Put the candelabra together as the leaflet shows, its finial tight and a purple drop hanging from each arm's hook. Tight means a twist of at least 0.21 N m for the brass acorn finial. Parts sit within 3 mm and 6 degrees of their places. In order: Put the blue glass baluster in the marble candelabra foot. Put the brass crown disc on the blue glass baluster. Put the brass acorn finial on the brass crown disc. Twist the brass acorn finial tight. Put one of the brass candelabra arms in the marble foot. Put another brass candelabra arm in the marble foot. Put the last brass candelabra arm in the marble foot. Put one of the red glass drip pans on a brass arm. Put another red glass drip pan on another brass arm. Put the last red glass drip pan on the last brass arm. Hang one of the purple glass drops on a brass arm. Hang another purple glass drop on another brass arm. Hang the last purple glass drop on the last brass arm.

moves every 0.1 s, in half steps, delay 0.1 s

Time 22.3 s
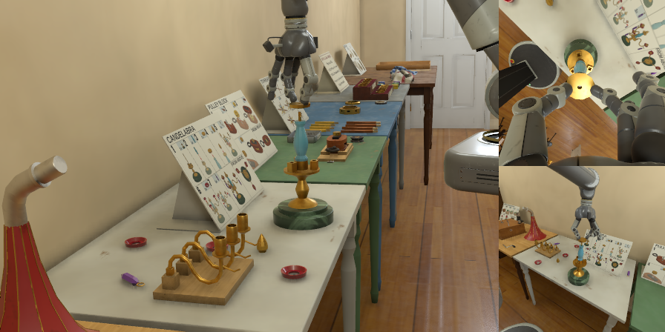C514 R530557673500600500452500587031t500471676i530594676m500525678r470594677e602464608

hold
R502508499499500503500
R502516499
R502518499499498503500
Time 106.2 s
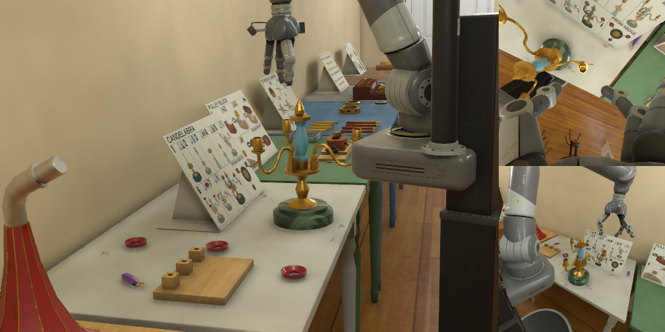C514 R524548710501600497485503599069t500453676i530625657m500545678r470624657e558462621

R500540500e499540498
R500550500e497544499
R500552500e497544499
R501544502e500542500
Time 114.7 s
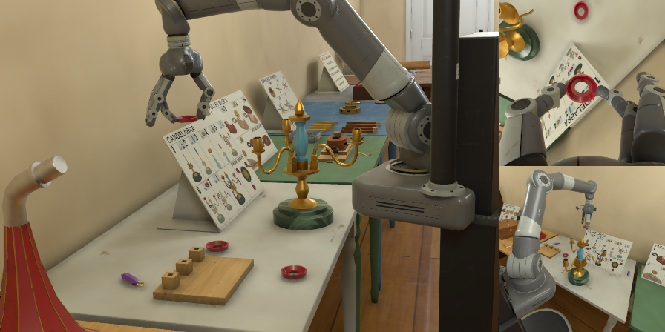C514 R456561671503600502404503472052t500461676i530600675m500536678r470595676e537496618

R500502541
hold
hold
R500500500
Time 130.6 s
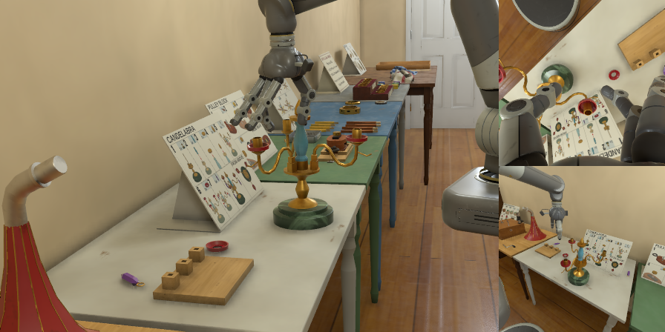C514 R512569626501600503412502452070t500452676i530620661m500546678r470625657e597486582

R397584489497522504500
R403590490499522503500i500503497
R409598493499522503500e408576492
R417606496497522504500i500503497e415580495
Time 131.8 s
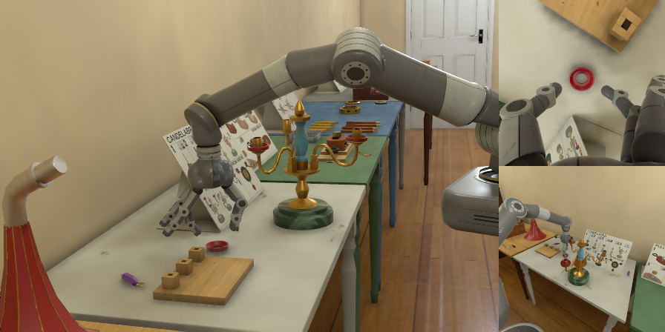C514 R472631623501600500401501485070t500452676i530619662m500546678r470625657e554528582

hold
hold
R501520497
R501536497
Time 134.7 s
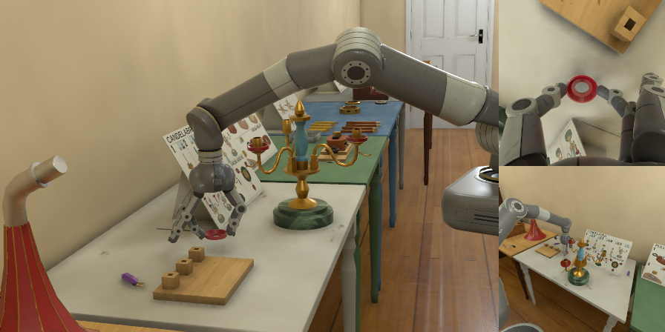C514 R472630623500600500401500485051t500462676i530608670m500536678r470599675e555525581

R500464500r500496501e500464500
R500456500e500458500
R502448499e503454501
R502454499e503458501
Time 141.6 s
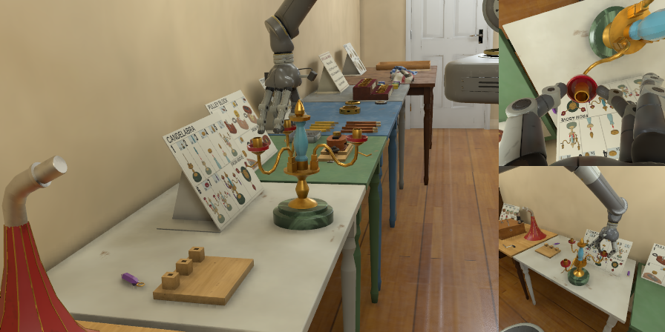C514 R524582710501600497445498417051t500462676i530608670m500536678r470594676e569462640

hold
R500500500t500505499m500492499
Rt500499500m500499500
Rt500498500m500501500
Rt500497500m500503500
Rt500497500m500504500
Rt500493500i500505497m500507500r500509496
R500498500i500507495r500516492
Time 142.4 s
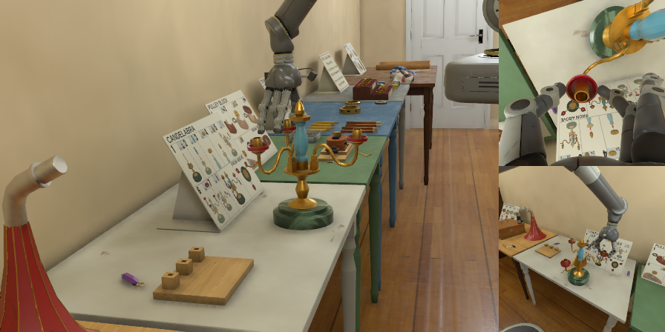C514 R524582710501600497445498417058t500459676i530608670m500539678r470595676e569462640

Rm500505500r500516491
Rt500490503i500506495m500510502r500512492
Rt500476504i500506495m500524503r500511492
Rt500461502m500537502r500511492
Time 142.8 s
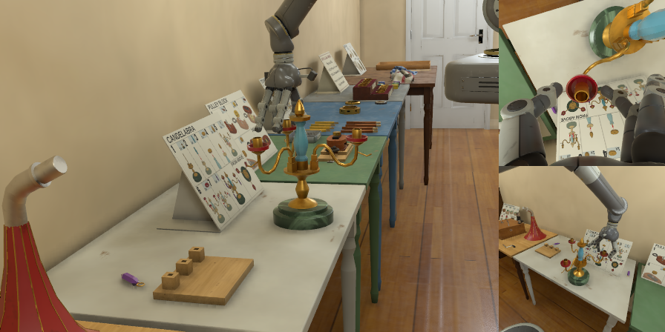C514 R524582710501600497445498417070t500452677i530614666m500546679r470610667e569462640

Rt500464499i500507495m500535499
Rt500477497m500525496r500507495
Rt500486496r500505496
Rt500492497i500507494
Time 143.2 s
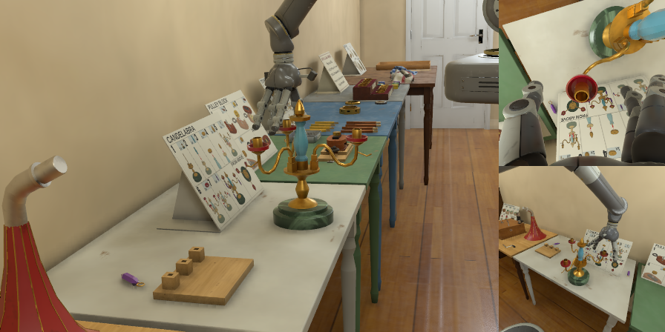C514 R524582710501600497445498417148t500414679i530618663m500585680r470622659e569462640

Rt500495498
R502494499t500503499m500495500
R502472499t500511499m500488500
R503446501m500488500e507476487
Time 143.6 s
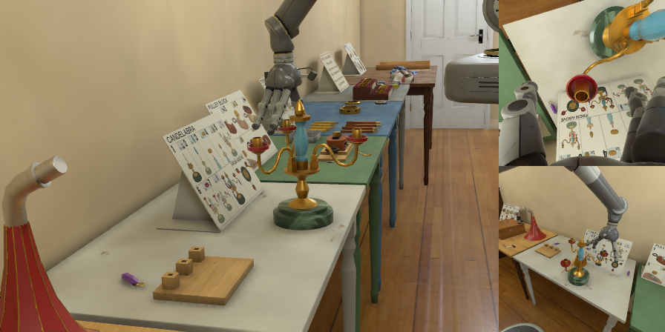C514 R524581709501600497445498417153t500411677i530624657m500587678r470622660e569460640

R510428506t500510499m500489499e511468487
R521424513t500508500m500489500
R542436527t500508500m500488500
R558456534t500507500m500488500
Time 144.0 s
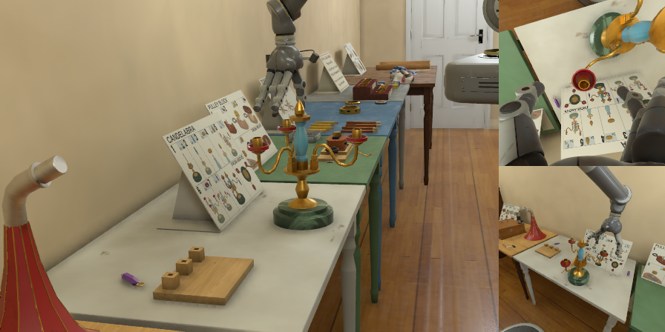C514 R527565712501600497445498417126t500423676i530625657m500572678r470622660e574452638

R554472531t500507500m500488500
R540480523t500507500m500488500
R519490510t500508500m500488500
Rt500508500m500488500
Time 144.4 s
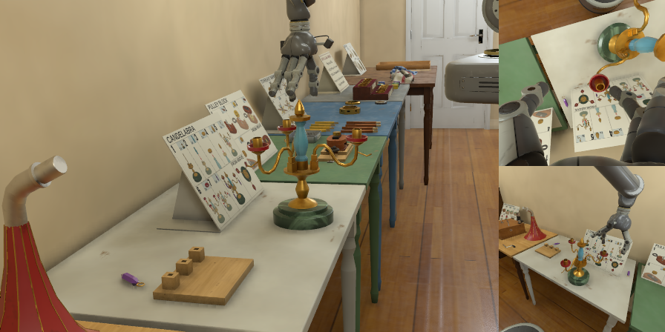C514 R538559718500600497445498417103t500431676i530625657m500557678r470622660e579448640

Rt500509499m500488495
Rt500509500m500488490
Rt500510500m500487484
Rt500510500m500488486
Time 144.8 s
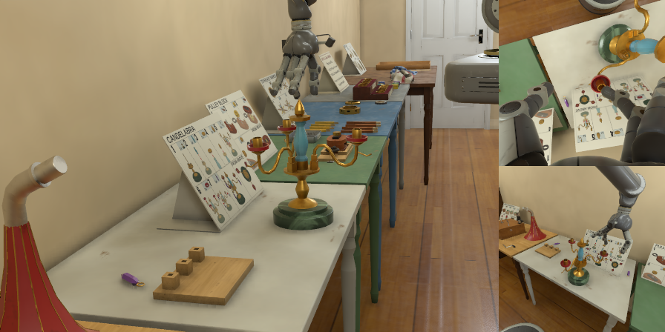C514 R538559718501600497445498417078t500440676i530625657m500541671r470622660e578449640

Rt500510500m500489492
R501500502499504498500t500510495m500497497
R503502501499506498500t500512489m500495499
R502502499499508498500t500512485
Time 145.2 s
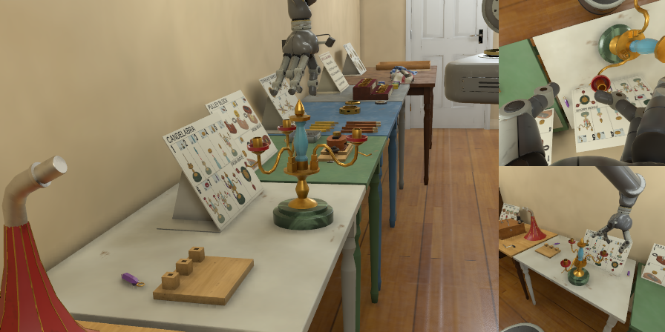C514 R538559718502600496443498418055t500452674i530625657m500530660r470622660e578449640

R502502499499512498500t500513486
R503502501499514498500t500510491e503502505
R504504503499516498500t500508495
R504504503499518498500t500501502m500499500e504504507
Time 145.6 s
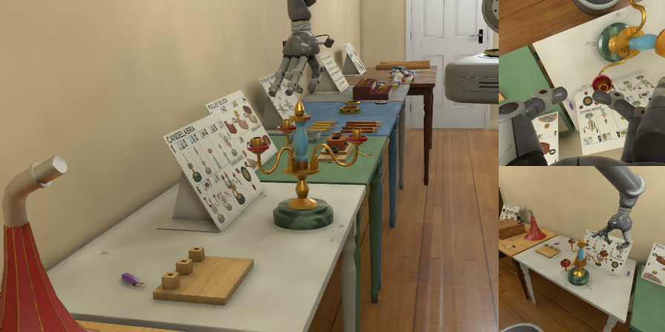C514 R539560718502600495437498423039t500466659i530625657m500527660r470622660e578450641

R504504500498522497500t500495505i500499501m500495499r500501499
R504504500500524496500t500496501i500500499m500500501r500503497e503504510
R505506502499526494500t500504498m500501500r500504496
R508506502499528494500e504506511
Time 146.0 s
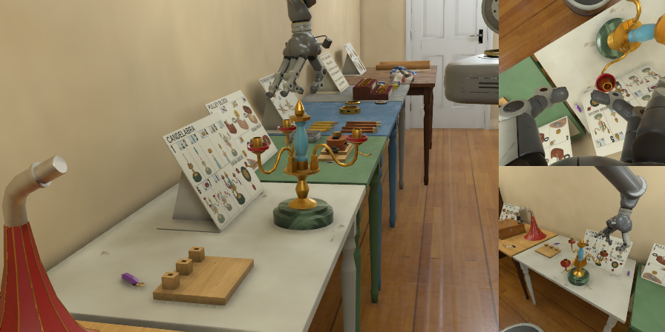C514 R540561718504600494423500436037t500465660i530623659m500525660r470621660e578451643

R508506502500530496500i500505496
R508506502500532496500i500505496e507504512
R507506501501534493500e507506517
R509506504500536491500
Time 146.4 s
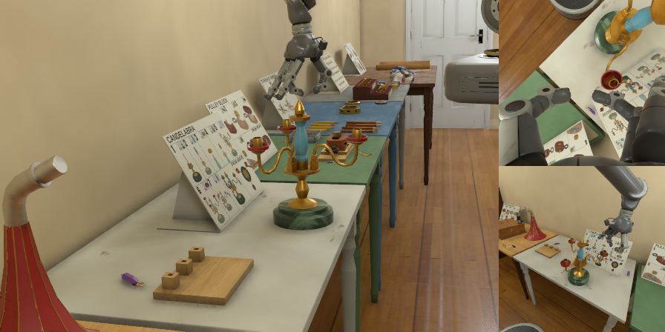C514 R542562718507599492410503457034t500470658i530623658m500527660r470621660e580452646

R509506504501538493500e505508513
R508508502501540493500e511506515
R512506505502542492500e509508516
R512506505501542490500e506510515
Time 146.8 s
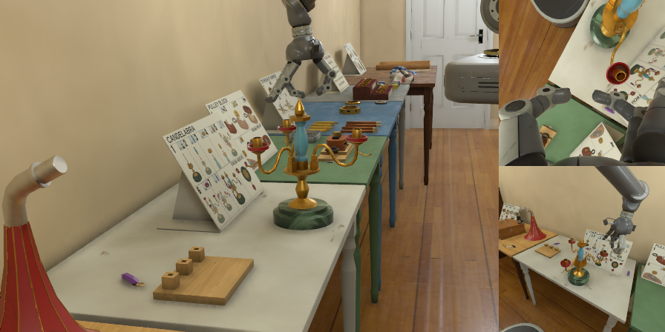C514 R543564719510599490402508482033t500471658i530625657m500527660r470621660e581454648

R509506504501542490500e506510515
R510506506504544491500e509508516
R513506507506546490500e509508516
R513504507506546490500e509508516
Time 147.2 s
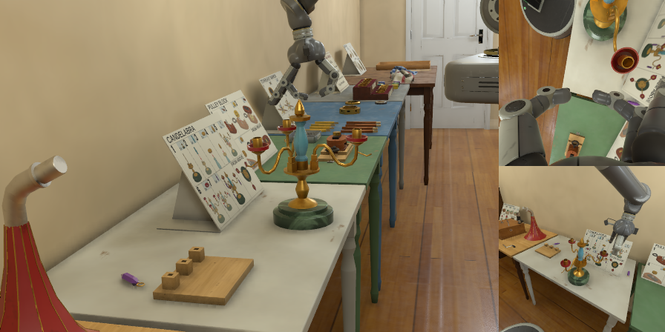C514 R546565720514598488404517520033t500471658i530625657m500527660r470621660e583456652

R511504508506546490500e509510516
R513506507505548488500e509512516
R514506508506548490500e509510516
R512504509506548490500e511510515
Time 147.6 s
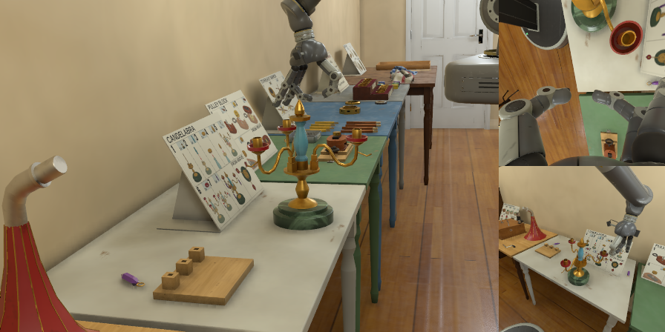C514 R549566722518597486420523555033t500471658i530625657m500527660r470621660e585459655

R514502508508548489500e511510515
R512502509508548489500e511510515
R514504508508548489500e511510515
R512504509509546488500e511510515
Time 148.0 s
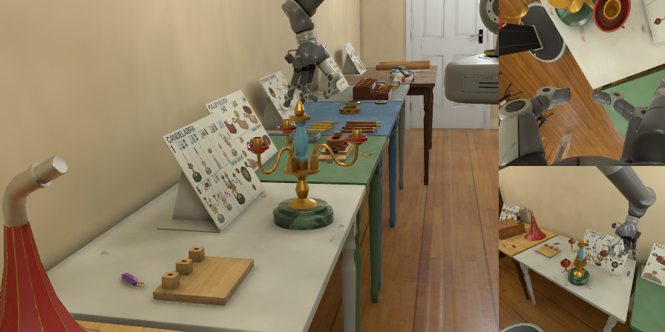C514 R552567724521597484448525582033t500471658i530625657m500527660r470621660e587461659

R512502509509546488500e510510513
R513500511510546490500e510508513
R515500510510544490500e512506514
R514502508509542491500e511508512
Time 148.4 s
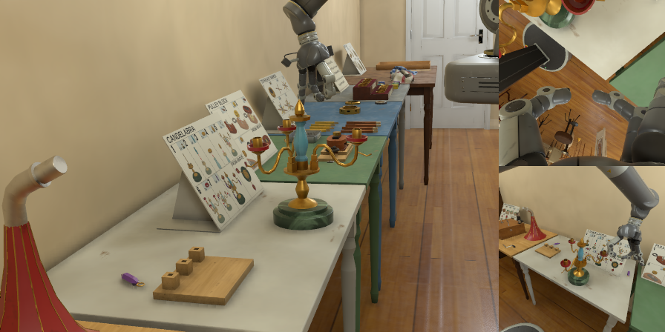C514 R555567726523596483483521596033t500471658i530625657m500527660r470621660e589463662

R512502509509542491500e510510513
R510500510509540491500e510510513
R513500511509538491500e510508510
R512500509509536491500e510508510
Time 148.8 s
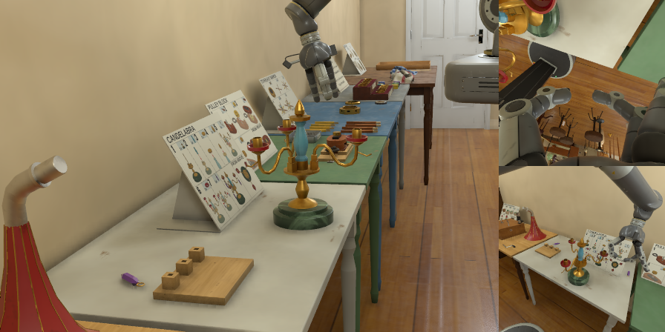C514 R558568728525595482516514598033t500471658i530625657m500527660r470621660e591465664

R511500508509536491500e509506509
R511500508509534492500e510504510
R509500509509530492500e509506509
R509498509508528493500e507506508
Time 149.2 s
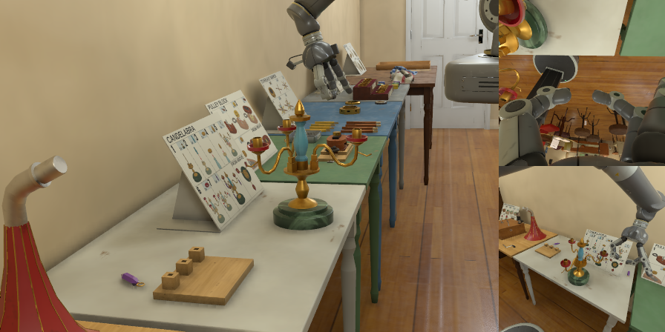C514 R561568730526595482543506590033t500471658i530625657m500527660r470621660e594466666

R508500507506526494500e506506506
R508500507506524494500e506506506
R508500507506522494500e506504506
R507498505506520494500e506504506
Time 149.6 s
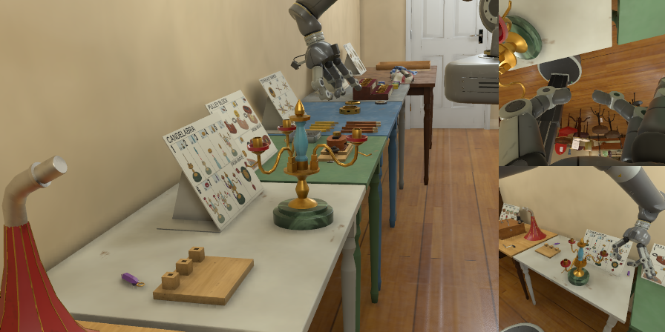C514 R563568732527594481560499580033t500471658i530625657m500527660r470621660e595468668

R505500504504516495500e505506504
R504500503503512496500
R505500504503510498500
R504500503503508498500
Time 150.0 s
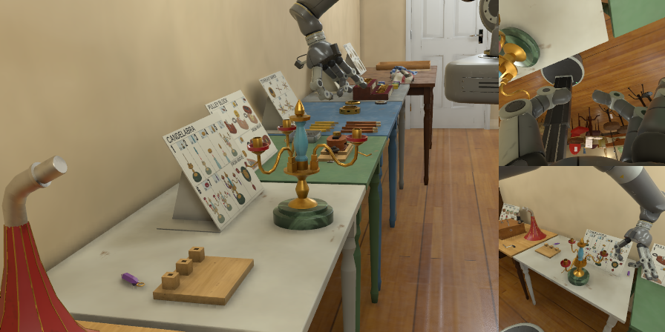C514 R564568733528594481569494572033t500471658i530625657m500527660r470621660e595468669

R503498501502506499500
hold
hold
hold
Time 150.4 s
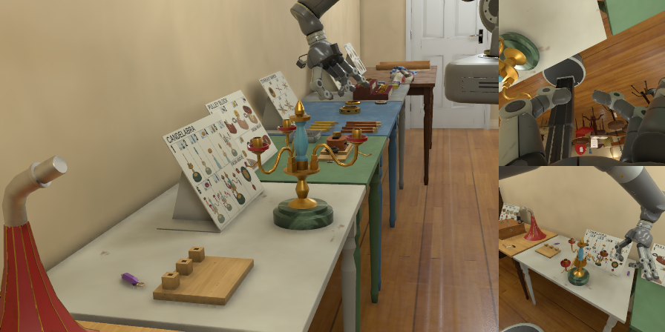C514 R564567733528594481572493569033t500471658i530625657m500527660r470621660e595468668

B504500500
B512500500
R498502501 B523500500
B533500500
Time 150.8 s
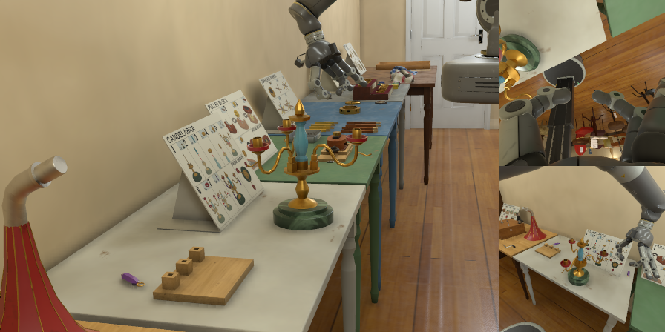C514 R560567736527594481572493570033t500471658i530625657m500527660r470621660e591468672

B541500499
B548500499
B555500500
B561500500
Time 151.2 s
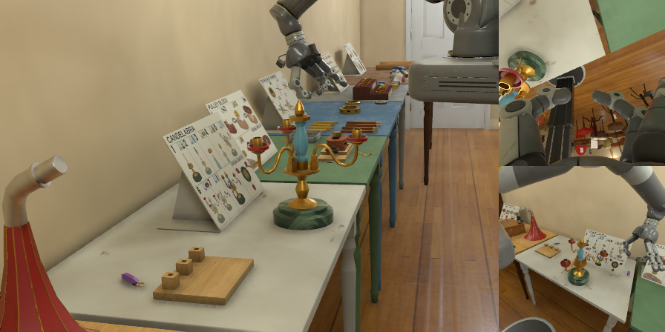C514 R546567746527594481572493569033t500471658i530625657m500527660r470621660e579468680

B564500499
B566500499
B566500500
B565500500
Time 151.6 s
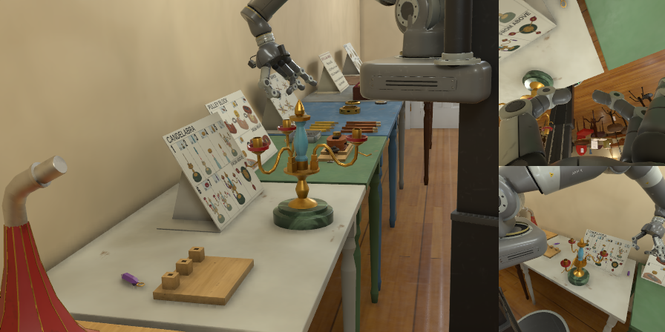C514 R523568764528594481572493569033t500471658i530625657m500527660r470621660e557468697

B561500499
B556500499
B550500500
B542500500
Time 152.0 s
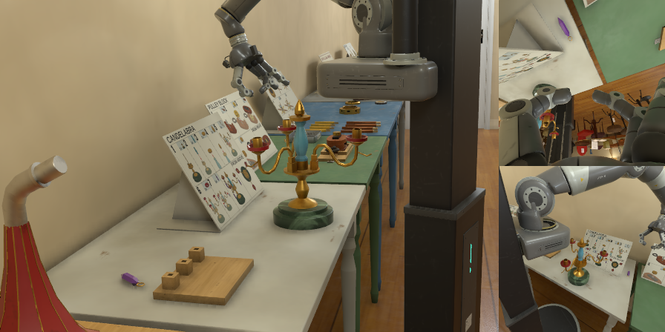C514 R499568781528594481572493569033t500471658i530625657m500527660r470621660e530468716

B534500500
B525500500
B514500500
hold
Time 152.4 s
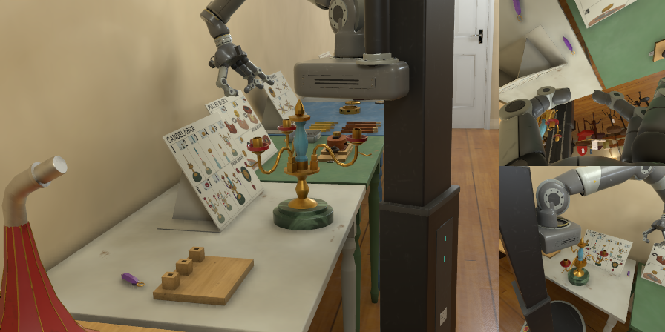C514 R490568788528594481572493569033t500471658i530625657m500527660r470621660e521468723

hold
hold
hold
R502522495
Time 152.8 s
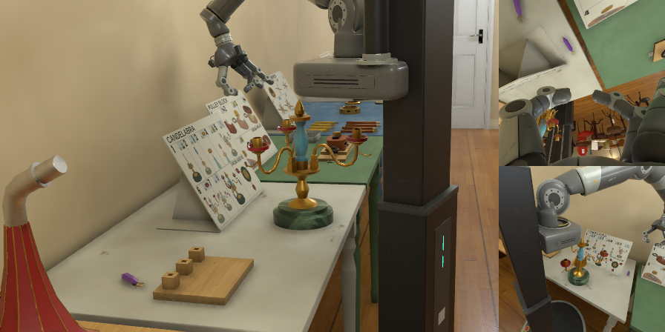C514 R490568788528594481572493569033t500471658i530625657m500527660r470621660e521468723

R509542488
R508554489
R502554495
R498556497
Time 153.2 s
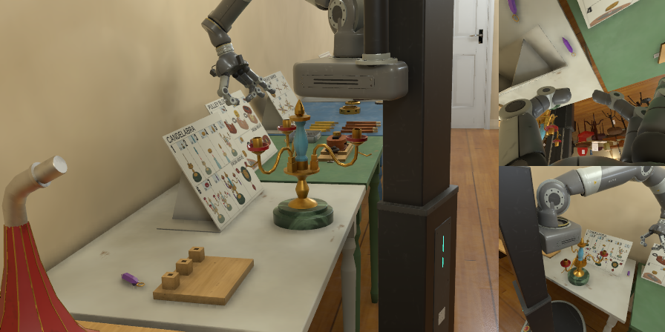C514 R491578786528594481572493569033t500471658i530625657m500527660r470621660e521471724

R499556494
R500556496500498500500
R500556496
R499556494
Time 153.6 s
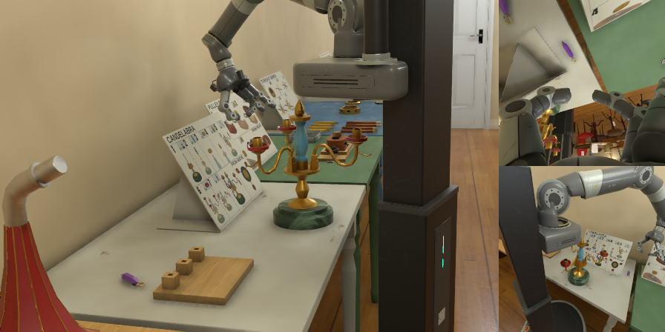C514 R491590785528594480571493570033t500471658i530625657m500527660r470621660e520477725

R500556491
R501554490
R500554488503498501500
R500556488e500526509
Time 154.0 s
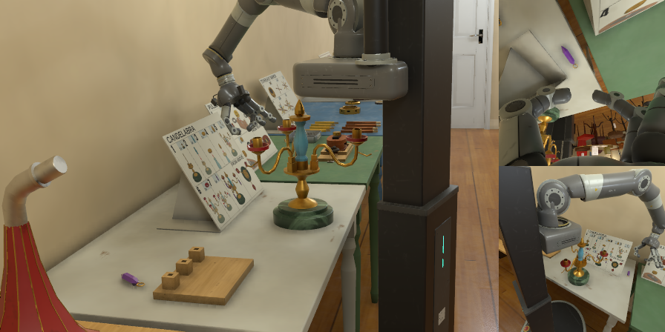C514 R491604782528594481571493570033t500471658i530625657m500527660r470621660e518485727

R499554487
R499554487
R498554485500498500500
R499556487
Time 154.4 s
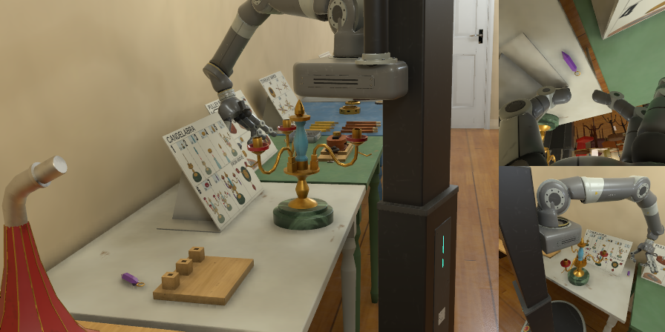C514 R491615780529594481570492571033t500471658i530625657m500527660r470621660e518490728

R499554487
R499554487
R501554486500498500500
R501552486
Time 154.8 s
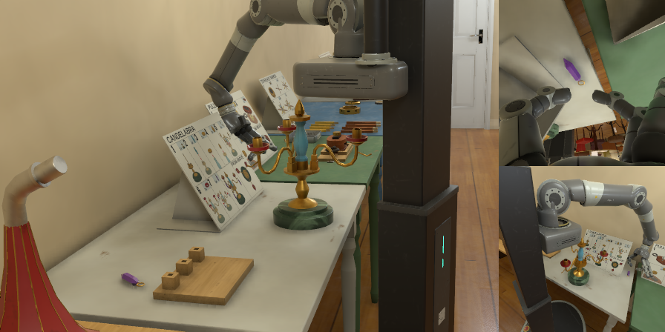C514 R491627777529594481570493571033t500471658i530625657m500527660r470621660e516498728

R500544488
R500526496
hold
hold
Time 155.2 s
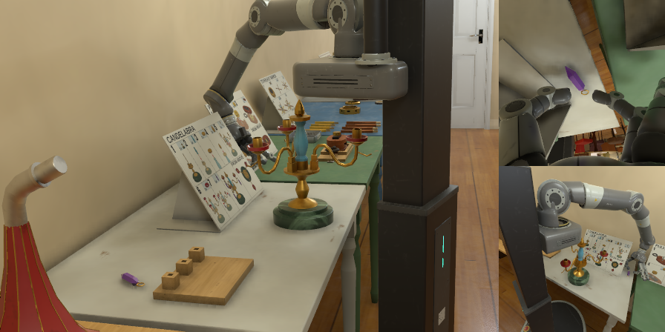C514 R491635775529594481569493572033t500471658i530625657m500527660r470621660e515505727

hold
hold
R502516495
R501532490498500501500
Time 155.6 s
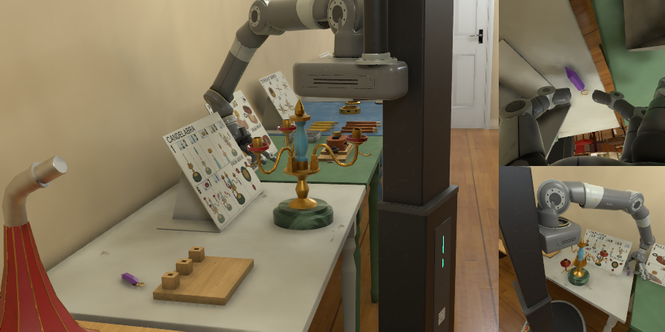C514 R491636774529594482569493572033t500471658i530625657m500527660r470621660e515506727

R501532490
R501524493
R502520495
R502518495t500503500m500496500r500503497
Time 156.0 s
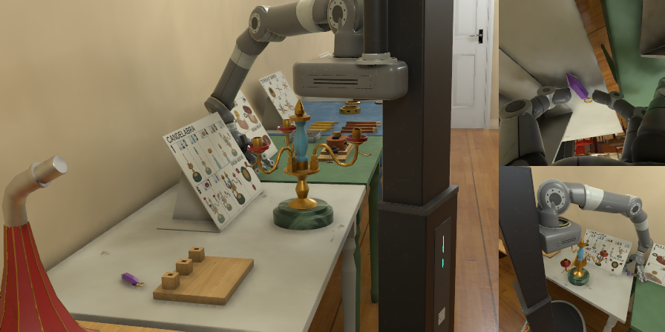C514 R491642773529594481569493572033t500471658i530625657m500527660r470621660e515511727

R501512497t500504500m500495500
Rt500504500
Rt500503500m500495500
Rt500503500m500495500
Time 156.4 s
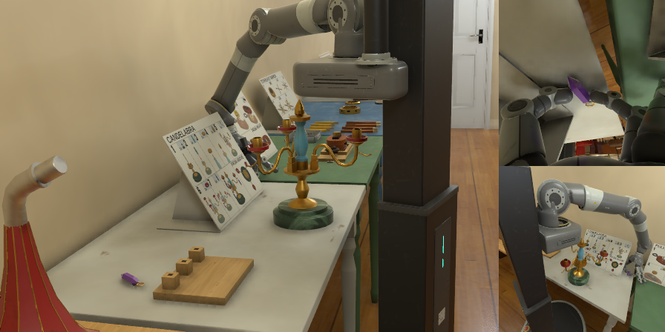C514 R491643772529594481569494572025t500474658i530625657m500522660r470620661e515512727

Rt500503500m500495500
Rt500503500m500495500
Rt500504500m500495500
Rt500499500i500499500m500499499
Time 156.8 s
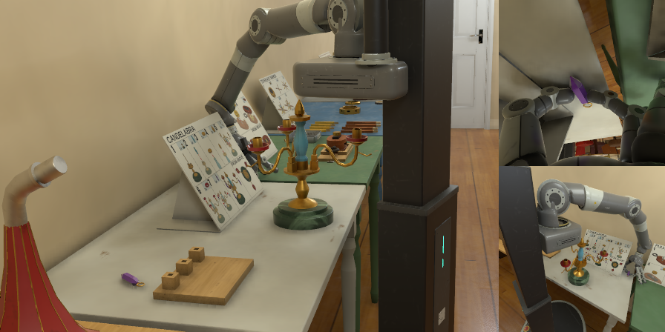C514 R491643772529594481569494572018t500476658i530625657m500517660r470620661e515512727

Rt500501499i500497502m500496498r500502498
Rt500503498i500493506m500494496r500498502
Ri500492506r500494505
Rt500505498i500492506m500493497r500493506
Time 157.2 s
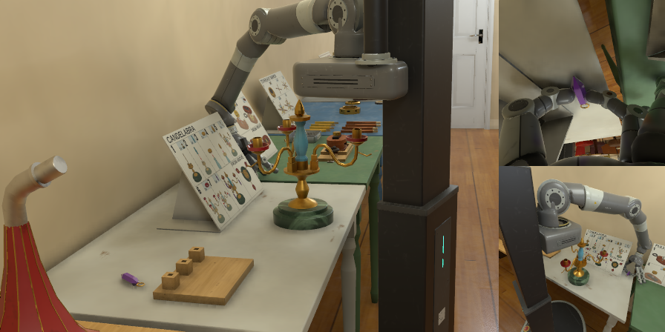C514 R491643772529594481569493572015t500477657i530620661m500515659r470618663e515512727

Rt500503499i500492506m500496499r500492506
Ri500492506r500494504
R498490501t500503499m500496498r500495503
R499476503t500504499i500492505m500495497
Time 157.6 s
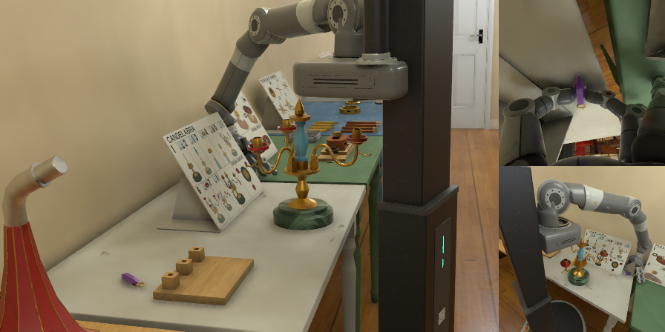C514 R491643772529594481569493572013t500478657i530616663m500514659r470610669e515511727

R500460509i500492505m500495498r500495503
R502446515t500503500i500492505m500497500r500494503
R499438519500502500500t500502500i500493504m500498500r500496502e511460508
R500440516i500495503r500499500
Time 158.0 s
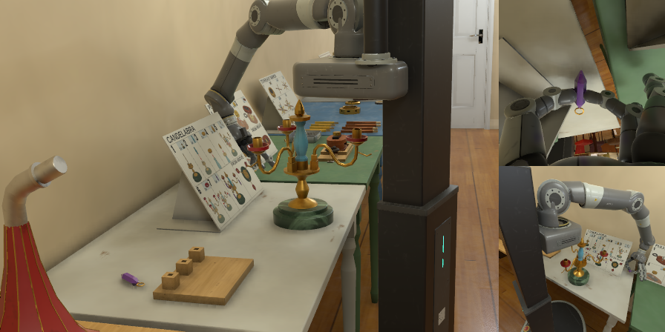C514 R491633775529594481569493572011t500480657i530606670m500513659r470604672e515505727

R501440513i500499501
R498440513500500500500t500502499i500502499m500497499r500502498
R499440514
R501440513i500503499r500503498
